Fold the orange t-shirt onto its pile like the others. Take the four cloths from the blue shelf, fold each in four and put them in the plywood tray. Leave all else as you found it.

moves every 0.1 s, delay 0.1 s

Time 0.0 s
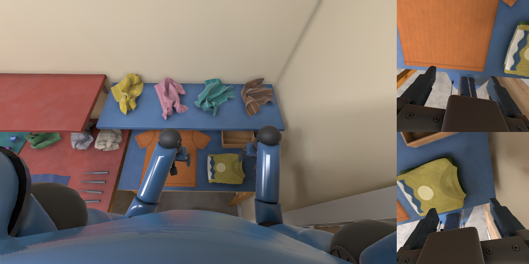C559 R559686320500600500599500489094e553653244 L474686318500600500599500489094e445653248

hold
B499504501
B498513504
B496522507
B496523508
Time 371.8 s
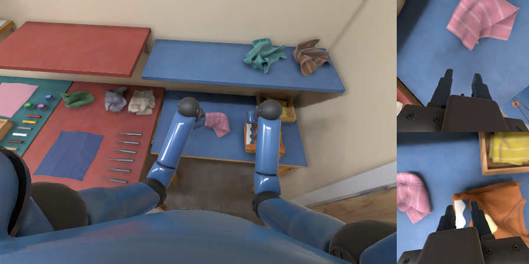C559 R563669364507590543600495493031e555648266 L497672365511593536538530412037e459648277

R488504496498515509500 L508508506500507503500
R488504497498515509500 L508508505499507503500
R488505497498515508500 L508507505500507503500
R488505497498514508500 L507507506500507503500
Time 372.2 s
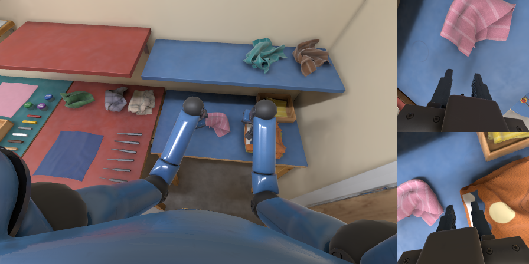C559 R558671362505592539595508470031e553648266 L501675367510593535527531409037e461647279

R488505496497514508500 L507507506500507503500
R488506497497515508500 L507507506500506503500
R487507497497515508500 L507507506500506502500
R487507497496515508500 L507506506500507502500
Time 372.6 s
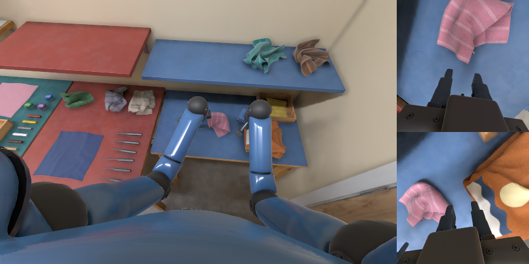C559 R552674361502594534584517449031e552648267 L504679370509594533516532407037e463645282

R487507497496515508500 L507506506500506502500
R488508497496515508500 L507506506500506502500
R488509496495514508500 L507507506500506502500
R487509496495514508500 L507506506500506502500
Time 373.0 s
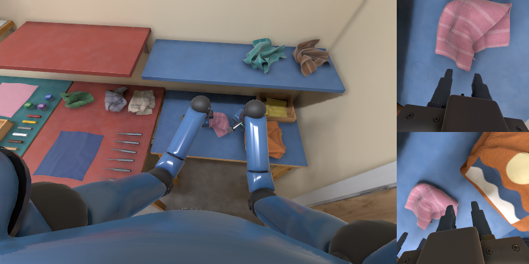C559 R547677360498596528570522432031e552648268 L507681373509594532507532405037e464644284

R486510496495514508500 L506505507501505502500
R486511496495514508500 L505505507501505502500
R487511496494514507500 L505506507500505502500
R487510496493514507500 L505505507500504501500
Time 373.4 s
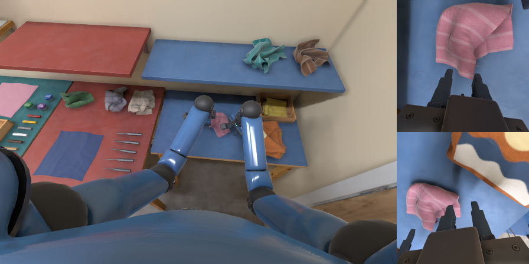C559 R541682358492597521550523416031e551647269 L509684376509594532498532405037e466642287

R490509497494511506500 L504504505500503501500
R493506498496507504500 L502503504500503501500
R496503498498504502500
hold
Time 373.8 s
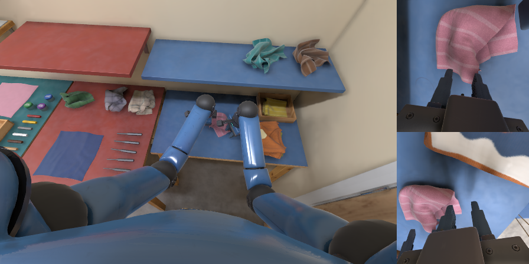C559 R537685357487598515535519408031e550647270 L511686378509594531493532406037e468640290

hold
hold
L501503501497499501500
L501507502493499501500
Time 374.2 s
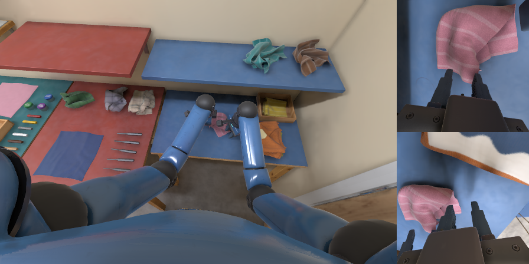C559 R537685357487598515535519408031e550647270 L511686378509595531493532405037e468641290

L501508502491500501500
L501507502491500501500
L501506501492500501500
L501506500493500501500
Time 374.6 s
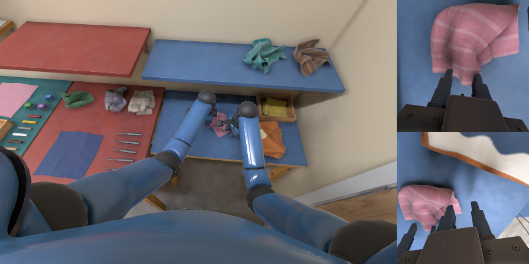C559 R537685357487598515535519408031e550647270 L511690379507598518493519402037e470636296

L501507500494500501500
L500507500494500500500
L500506500493500500497
L500506500493500501509
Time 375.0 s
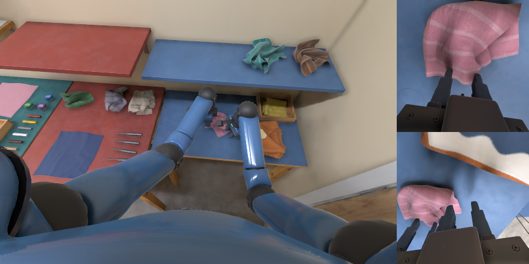C559 R537685357487598515535519408031e550647270 L512693379506600507493507401037e473630303

hold
hold
hold
hold
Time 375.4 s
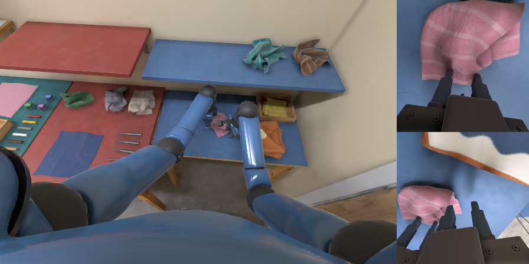C559 R537685357487598515535519408031e550647270 L512694379505600504493504400036e473628305

hold
hold
L500501500
L500502500
hold
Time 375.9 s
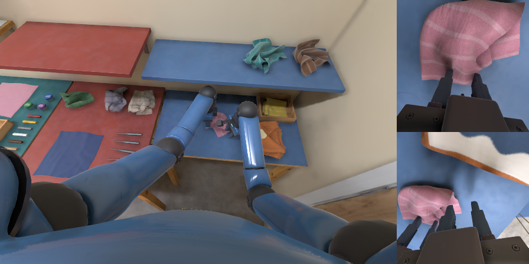C559 R537685357487598515535519408031e550647270 L512694379505600504493504400036e473628305

L500501499
L500502499
L500502500
hold
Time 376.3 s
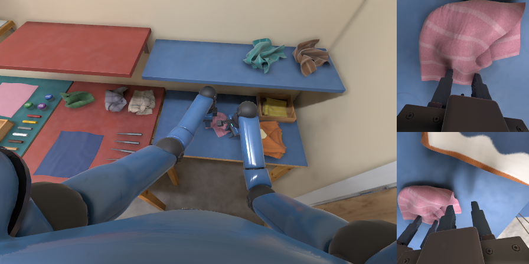C559 R537685357487598515535519408031e550647270 L512695379505600504493504400036e473628306

L500502500
hold
L499503499
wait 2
L500502500499500500495
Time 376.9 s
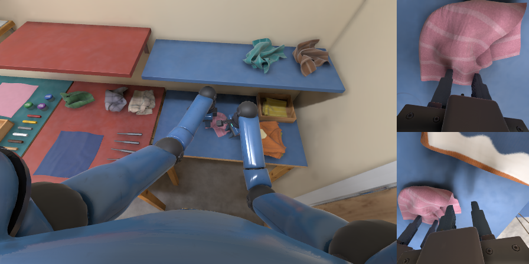C559 R537685357487598515535519408031e550647271 L512695379506600504493505400036e473628306

hold
L500503499
hold
L499503499
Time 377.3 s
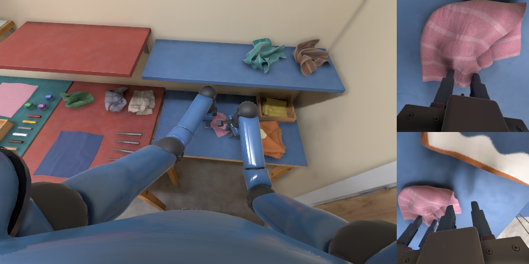C559 R537685357487598515535519408031e550647270 L512695379506600504493504400032e473628306

hold
L500503499500500500495
hold
L499503498499500501500
hold
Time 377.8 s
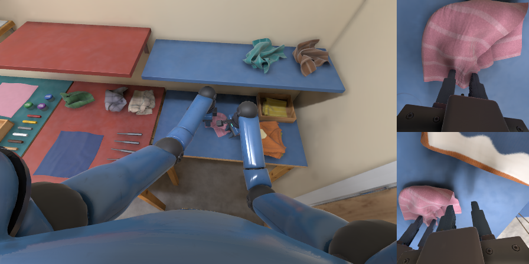C559 R537685357487598515535519408031e550647271 L512695380506600505493505400027e473628306

L500503498499500500495
hold
hold
L499503499499500501500
